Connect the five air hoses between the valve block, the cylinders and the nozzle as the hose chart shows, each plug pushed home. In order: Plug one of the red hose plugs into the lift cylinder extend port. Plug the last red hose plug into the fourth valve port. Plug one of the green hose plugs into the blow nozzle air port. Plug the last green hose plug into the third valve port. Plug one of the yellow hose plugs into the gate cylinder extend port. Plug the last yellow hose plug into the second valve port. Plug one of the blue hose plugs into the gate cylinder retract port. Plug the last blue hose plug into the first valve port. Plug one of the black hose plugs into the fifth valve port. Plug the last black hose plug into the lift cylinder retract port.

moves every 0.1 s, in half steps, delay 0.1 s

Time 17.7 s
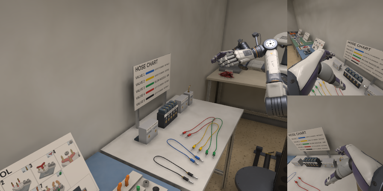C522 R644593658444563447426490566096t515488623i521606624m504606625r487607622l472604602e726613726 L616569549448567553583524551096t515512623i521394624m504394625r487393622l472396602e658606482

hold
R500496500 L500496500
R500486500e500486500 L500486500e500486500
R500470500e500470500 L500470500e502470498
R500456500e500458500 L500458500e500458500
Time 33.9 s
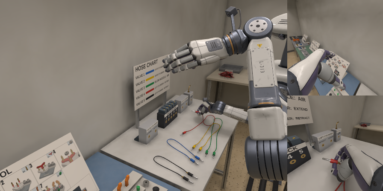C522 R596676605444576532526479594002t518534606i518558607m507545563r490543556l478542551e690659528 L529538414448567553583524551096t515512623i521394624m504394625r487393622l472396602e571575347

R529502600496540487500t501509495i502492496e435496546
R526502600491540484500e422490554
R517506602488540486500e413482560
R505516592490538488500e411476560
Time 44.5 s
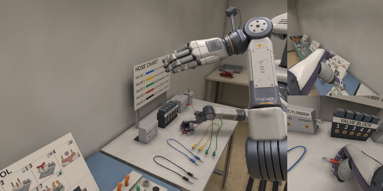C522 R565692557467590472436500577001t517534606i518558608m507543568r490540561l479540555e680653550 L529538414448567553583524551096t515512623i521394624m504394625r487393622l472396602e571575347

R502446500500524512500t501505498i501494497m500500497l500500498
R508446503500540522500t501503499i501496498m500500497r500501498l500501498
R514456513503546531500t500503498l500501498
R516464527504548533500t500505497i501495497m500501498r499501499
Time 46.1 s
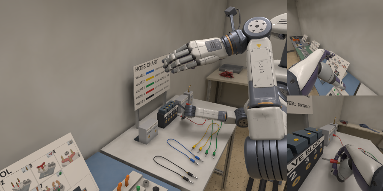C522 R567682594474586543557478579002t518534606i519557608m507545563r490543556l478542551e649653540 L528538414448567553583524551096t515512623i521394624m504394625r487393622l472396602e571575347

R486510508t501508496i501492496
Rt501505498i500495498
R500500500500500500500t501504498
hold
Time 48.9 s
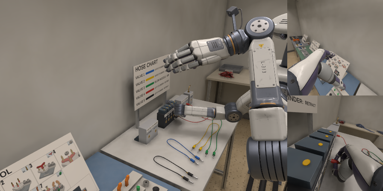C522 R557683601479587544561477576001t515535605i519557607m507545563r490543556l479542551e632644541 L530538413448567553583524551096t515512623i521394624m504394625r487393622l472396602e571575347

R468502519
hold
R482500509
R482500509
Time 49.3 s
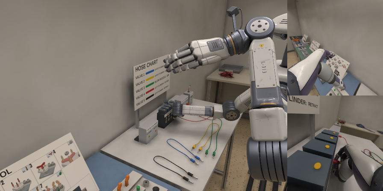C522 R555683602479587544562477575000t513536605i518557608m507545563r490543556l479542551e629642542 L530538413448567553583524551096t515512623i521394624m504394625r487393622l472396602e571575347

hold
R485500507
R495500503
R507500497
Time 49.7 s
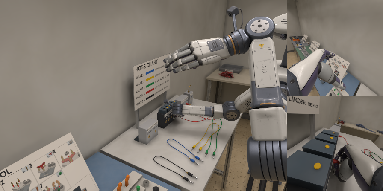C522 R555683602478587544562477576000t513536605i518557608m507545563r490543556l479542551e629642542 L529538413448567553583524551096t515512623i521394624m504394625r487393622l472396602e571575347

R507500495
Rt506520488i505481487
Rt505518489i504482488
hold
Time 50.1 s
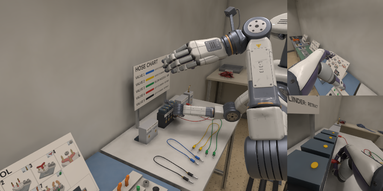C522 R555683602478587544561477576001t515535606i518557608m507545563r490543556l479542551e631644541 L528538414448567553583524551096t515512623i521394624m504394625r487393622l472396602e571575347

R500498500t505521487i505480486
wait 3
Rt504518489i504483488
R502500498t502508496i502492496 L500500500
Rt500499500i500501500
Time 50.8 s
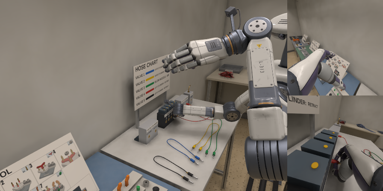C522 R555683602478587544561477576001t514535606i518557608m507545563r490543556l479542551e631643541 L528538414448567553583524551096t515512623i521394624m504394625r487393622l472396602e571575347

R500502498t500497501i499502500
Rt500495500i499504499
Rt501494500i499506499m500499504r500498503l500499503
Rt502496500i499506499m500498507r500499503
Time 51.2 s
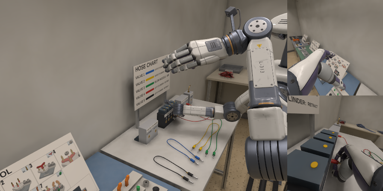C522 R555683602478587544561477576006t514531606i518561608m507545563r490543556l479542551e631643541 L529538414448567553583524551096t515512623i521394624m504394625r487393622l472396602e571575347

R500500500t503500500i500503500m500499508r500498507l500498506
Rm500500506l500499504
Ri500499500m500501504r499500504l500500503
R500496500r500500502l500500502
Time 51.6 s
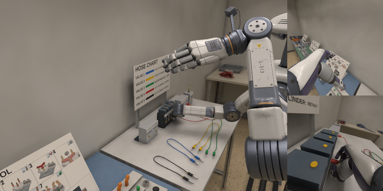C522 R555683602478587544561477576009t517530606i518565608m507543572r490541563l478540557e631643541 L528538414448567553583524551096t515512623i521394624m504394625r487393622l472396602e571575347

R504478499m500500502r500500502
R509456495
R522436488501488504500r500499501l501500501
R538426478503472509500r500499501
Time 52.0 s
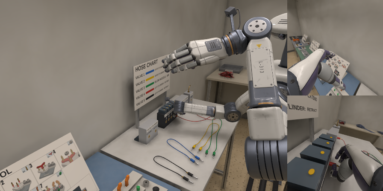C522 R556677601477587543560478577009t517530606i518564608m507543574r490541565l478540558e632644541 L528538414448567553583524551096t515512623i521394624m504394625r487393622l472396602e571575347

R558440459506460513500e622550513
R570470437511454520500e652546516
R567496414508450522500e660534511
R557506402505450519500l500499501e650518503
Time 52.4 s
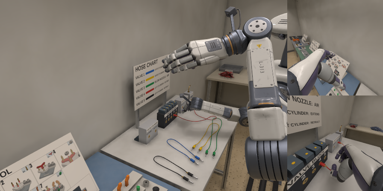C522 R568666590455581538538479590009t518530606i518564608m507543574r490540566l479540559e656653544 L529538414448567553583524551096t515512623i521394624m504394625r487393622l472396602e571575347

R548510399500450514500e632504500
R542510400495450507500e612492507
R539510401492450501500e597484515
R539510403492450499500e588476521
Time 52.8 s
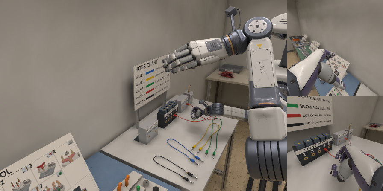C522 R578667568439577517504482598009t517530606i518564608m507543574r490540566l479539560e684655545 L529538414448567553583524551096t515512623i521394624m504394625r487393622l472396602e571575347

R537512401490448498500e581470526
R538512399490448498500e570466530
R537510401490450496500e557464532
R535510401490448496500e547462536
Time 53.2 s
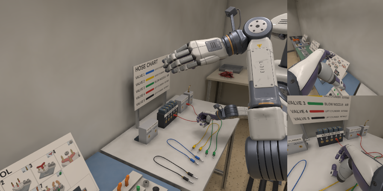C522 R586670545439578489468488594009t517530606i518564608m507543574r490540566l479539560e701649550 L529538414448567553583524551096t515512623i521394624m504394625r487393622l472396602e571575347

R533512400493446495500e534462538
R533514400493448495500e522468536
R535516401493448495500e512472535
R533520402492448497500e505476531
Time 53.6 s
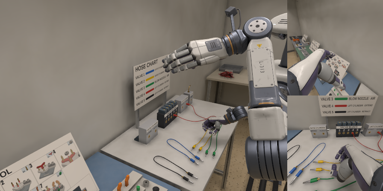C522 R594672523451579464435494576009t517530606i518564608m507543574r490540566l479539560e709642557 L529538414448567553583524551096t515512623i521394624m504394625r487393622l472396602e571575347

R526532421492454499500e497480530
R518548442492460499500
R509550471492470499500
R501544492494480499500
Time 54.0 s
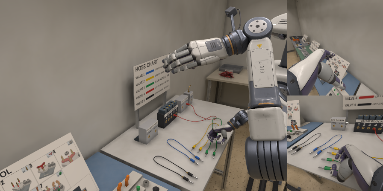C522 R600680506466577446414499552009t518530606i518564608m507543574r490540566l479539560e709638562 L529538414448567553583524551096t515512623i521394624m504394625r487393622l472396602e571575347

R500530502498490500500
R500512502
hold
hold
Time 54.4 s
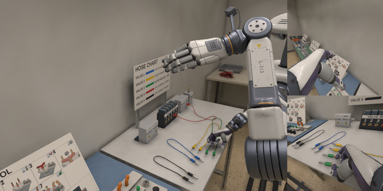C522 R600685506470576443411500546009t518530606i518564608m507543574r490540566l479539560e707637565 L528538414448567553583524551096t515512623i521394624m504394625r487393622l472396602e571575347

R494510485512498492500
R491518472525496486500
R489522468531494485500
R492526476529496487500
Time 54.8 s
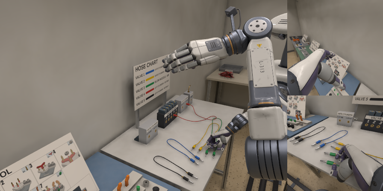C522 R599687503476584451410500544009t518530606i518564608m507543574r490540566l479539560e703641563 L529538414448567553583524551096t515512623i521394624m504394625r487393622l472396602e571575347

R496522485518498491500
R501514494
R509510497
R515508496
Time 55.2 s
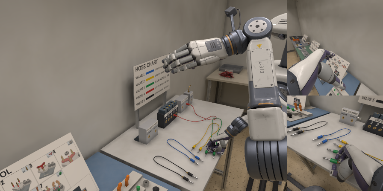C522 R599692500482590461410500543009t518530606i518564608m507543574r490540566l479539560e698646558 L528538414448567553583524551096t515512623i521394624m504394625r487393622l472396602e571575347

R511508496
R503506496t500505500i501495500
R498506500
hold
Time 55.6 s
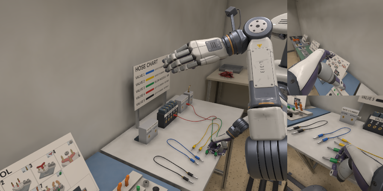C522 R600693500481590460410500543005t518532606i518562607m507543574r490540566l479539560e700646557 L529538414448567553583524551096t515512623i521394624m504394625r487393622l472396602e571575347

R497504504t499500501i500496501
Rt500500499i500498499m500500499l500500499
R498506502t500504497i501495497m500500497r500500497l501500498
Rt500508496i501493496l501500497
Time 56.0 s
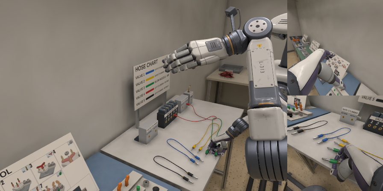C522 R600693500482590460410500543003t518533606i519559607m507543574r490540566l479539559e699646557 L529538414448567553583524551096t515512623i521394624m504394625r487393622l472396602e571575347

Rt500507497i501494497m500500497r500500497
Rt500508497i501493497m500500497r500500497l501500497
R500498502m500500497r500500497
R500476502500502500500i501492498m500500497r500500497l500500498e495496507
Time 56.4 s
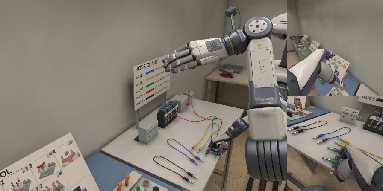C522 R600693500482590460410500543001t518534605i519558606m507543570r490540562l480539556e699646557 L529538414448567553583524551096t515512623i521394624m504394625r487393622l472396602e571575347

R499450504500506502500t500507497i501494498m500500497r500500497l500500498e497496508
R504432523499516504500t500504499i500496499m500500497l500500498e513490506
R510428548499528506500t500503499i500497499m500500497r500501498l500501498e531484509
R515450576496532511500
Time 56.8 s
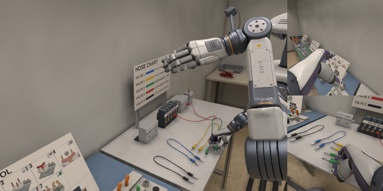C522 R600682503477589462414499550001t518534606i518558608m507543566r491539559l479539553e700645558 L528538414448567553583524551096t515512623i521394624m504394625r487393622l472396602e571575347

R518472598495534515500t501505497i501495497m500501498r499501499l500501499
R520490607495534517500t501506497r499501499l500501499
R521498605495534517500t501505498m500501499e562448517
R519500601497534518500t500506497r500501499l500501499e553454509
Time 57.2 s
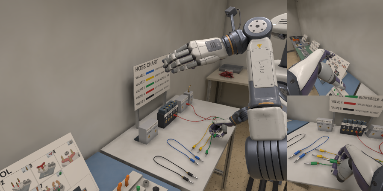C522 R603676524458584467429492570002t518534606i518558607m507544563r490541557l479540552e713636563 L529538414448567553583524551096t515512623i521394624m504394625r487393622l472396602e571575347

R517500600501534516500t500507497i501494497r500501499l500501499e544464502
R517502602504534513500t500508496i501493496e532470501
R516502606505536507500t501507497i501494497r500502499e521474506
R516500608506536503500i501493497
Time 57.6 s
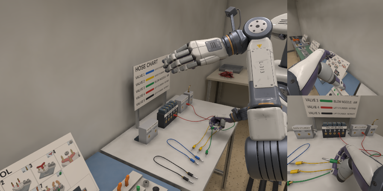C522 R607676547443579480450486585002t518534606i518558607m507545563r490542556l478541551e722627565 L529538414448567553583524551096t515512623i521394624m504394625r487393622l472396602e571575347

R516500608504534501500t501509496i501492496
R516502608504534501500t501507497i501494497
R516502608506536501500t501506497e501494506
R516500608506536501500t501505498i501496498e497498508
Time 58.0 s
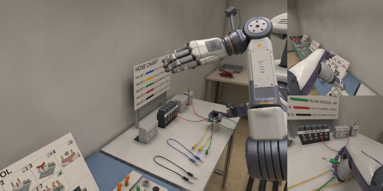C522 R610676571439579497473483595002t518534606i518558607m507545563r490543556l478542551e725623566 L529538414448567553583524551096t515512623i521394624m504394625r487393622l472396602e571575347

R516498606506534503500t500506497i501495497e493500507
R516500606506534501500t500505497i501495498
R516500610506534501500t500504498i501496498
R514500608504534501500t501505498i501495498
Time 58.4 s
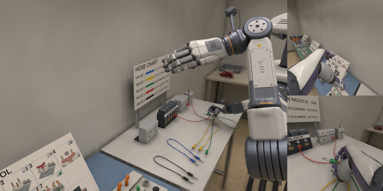C522 R613676595439578516498479598002t518534606i518558607m507545563r490543556l478542551e723623568 L529538414448567553583524551096t515512623i521394624m504394625r487393622l472396602e571575347

R514500608504534501500t501506497i501494497e475516506
R514500608504534501500t501507497i501493497e470516509
R514500608504534499500t500506497i501494497e464520510
R512500608499532492500t500507497e457518517
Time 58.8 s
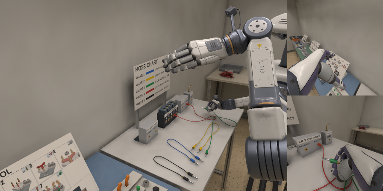C522 R617676619445577532522476595002t518534606i519558607m507545563r490543556l478542551e719626569 L529538414448567553583524551096t515512623i521394624m504394625r487393622l472396602e571575347

R510498609494530487500t500508496i501493496e447512523
R509498611490532486500t501509496e439512524
R508502609490532488500t501510495i502491496e429514524
R502506608491532490500e417516522
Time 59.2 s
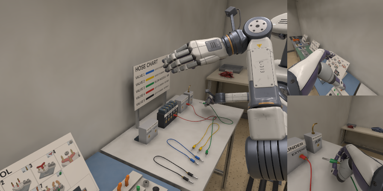C522 R619676643460583540542478588002t518534606i518558607m507545563r490543556l478542551e707629573 L529538414448567553583524551096t515512623i521394624m504394625r487393622l472396602e571575347

R496510607495532493500e403518520
R479520588499528494500e390518514
R463528563501524496500
R459526540500514498500
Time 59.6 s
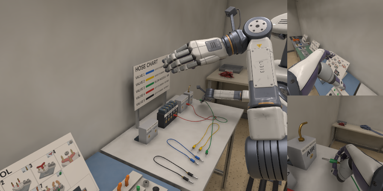C522 R617680663473586544559479578001t518534606i519558608m507545563r490543556l478542551e688632577 L529538414448567553583524551096t515512623i521394624m504394625r487393622l472396602e571575347

R466520523
R482512511
Rt501508496i500493496
Rt501505498i500495498
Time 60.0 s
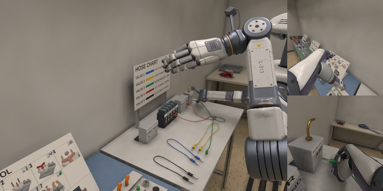C522 R612683668475586545562479576002t518534606i519558608m507545563r490543556l478542551e673633577 L528538414448567553583524551096t515512623i521394624m504394625r487393622l472396602e571575347

Ri500496498
hold
R496500501500500498500
R493498505500498498500t500505498r500500501l500500501
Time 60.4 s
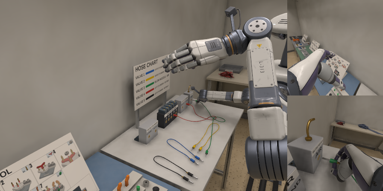C522 R612683668475586545562478576002t518534606i518558608m507545563r490543556l478542551e673633577 L528538414448567553583524551096t515512623i521394624m504394625r487393622l472396602e571575347

R491498507
R491500507
R489500506
R489500506
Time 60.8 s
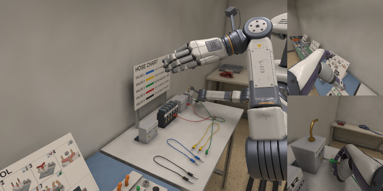C522 R610683670476586545561478576002t518534606i518558608m507545563r490543557l478542552e671633578 L529538414448567553583524551096t515512623i521394624m504394625r487393622l472396602e571575347

R489500506
R491500507
hold
hold
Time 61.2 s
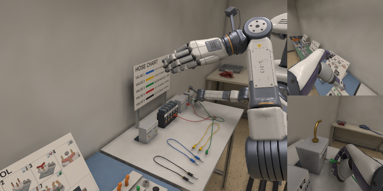C522 R608683671475586545561478576002t518534606i518558608m507545563r490543557l478542552e667632578 L528538414448567553583524551096t515512623i521394624m504394625r487393622l472396602e571575347

hold
R498500500t501508496i501494497m500500501r500499500l501500500
R496500501t502511494i502490495
R493500503r500500499
R489498504m500500499
